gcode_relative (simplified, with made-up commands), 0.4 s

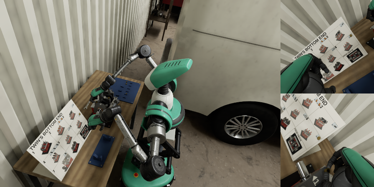R 516 44 179, 0 0 -100, 86 51 0, 1, tips 19 35 107, 18 57 108, 6 45 63, -10 43 56, -22 42 51. L 380 340 281, -1 1 -100, -100 1 1, 22, tips 15 -21 124, 15 -72 125, 6 -43 74, -10 -40 66, -21 -39 60. Base. Camera 96 935 1112, 9 -77 -63, -96 -23 14

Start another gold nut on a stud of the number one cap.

T1 G91 G1 X-2.9 Y-0.5 Z-1.2 A-0.3 B-0.3 C-43.7 S0.0
